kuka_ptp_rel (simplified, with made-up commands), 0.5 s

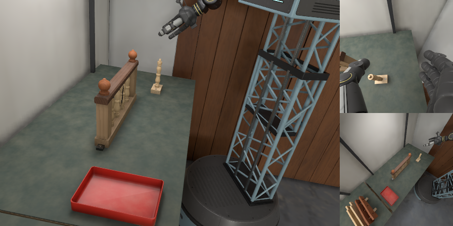R joints 81 57 17 143 -29 -53 70, 405 -365 284, 69 -26 -68, -46 -88 -14, 127, tips 0 -77 176, 30 73 178, 0 73 178, -30 73 178. Torso joints 809. Camera 772 954 571, -28 -83 -49, -96 25 13

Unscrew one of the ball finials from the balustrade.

PTP_REL {A1 -14.85, A2 -8.50, A3 5.27, A4 -8.00, A5 27.70, A6 23.95, A7 10.71}
GRIP(97.7)
SET_thumb({thumb_x 0.0, thumb_y 11.7, thumb_z -1.0})
SET_index({index_x 0.0, index_y -11.3, index_z -0.5})
SET_middle({middle_x 0.0, middle_y -11.3, middle_z -0.5})
SET_ring({ring_x 0.0, ring_y -11.3, ring_z -0.5})
